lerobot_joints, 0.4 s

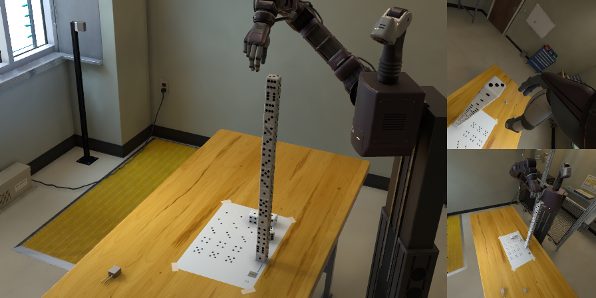R joints 133 40 -93 95 128 -73 -3, 427 -50 698, 2 1 -100, 45 89 2, 57, tips 13 5 104, 20 74 105, 5 74 105, -8 34 55, -18 33 50. Torso joints 880. Base. Camera 661 1537 1261, -7 -88 -47, -100 7 2
{"j1.pos": 133.5, "j2.pos": 40.3, "j3.pos": -93.1, "j4.pos": 95.1, "j5.pos": 127.7, "j6.pos": -72.9, "j7.pos": -2.8, "grip.pos": 70, "thumb_x.pos": 12.9, "thumb_y.pos": 4.8, "thumb_z.pos": 104.4, "index_x.pos": 20.3, "index_y.pos": 74.2, "index_z.pos": 105.4, "middle_x.pos": 5.4, "middle_y.pos": 74.0, "middle_z.pos": 105.4, "ring_x.pos": -8.0, "ring_y.pos": 34.3, "ring_z.pos": 55.0, "little_x.pos": -18.0, "little_y.pos": 33.0, "little_z.pos": 50.0, "t1.pos": 880.1, "forward.pos": 0.0, "left.pos": 0.0, "turn_left.pos": 0.0}

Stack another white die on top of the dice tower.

{"j1.pos": 129.2, "j2.pos": 49.7, "j3.pos": -101.1, "j4.pos": 103.2, "j5.pos": 124.2, "j6.pos": -65.2, "j7.pos": -9.9, "grip.pos": 70, "thumb_x.pos": 13.0, "thumb_y.pos": 5.1, "thumb_z.pos": 104.5, "index_x.pos": 20.3, "index_y.pos": 74.5, "index_z.pos": 105.4, "middle_x.pos": 5.3, "middle_y.pos": 74.0, "middle_z.pos": 105.3, "ring_x.pos": -8.1, "ring_y.pos": 34.2, "ring_z.pos": 54.3, "little_x.pos": -17.9, "little_y.pos": 33.1, "little_z.pos": 50.1, "t1.pos": 880.1, "forward.pos": 0.0, "left.pos": -0.1, "turn_left.pos": 0.0}
